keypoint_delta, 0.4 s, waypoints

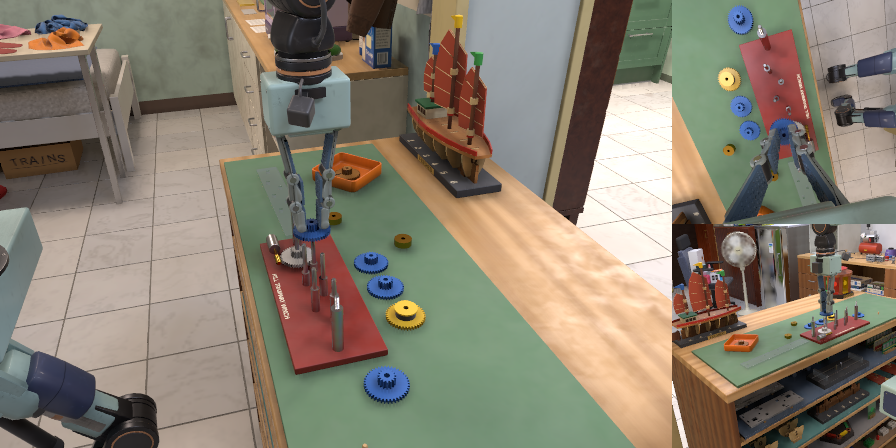R -41 353 623, 0 100 0, -96 0 -26, 16. Base. Camera 465, -1 51 86, 100 2 0

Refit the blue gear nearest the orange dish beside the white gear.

R500510501494500497507500501 B500500500
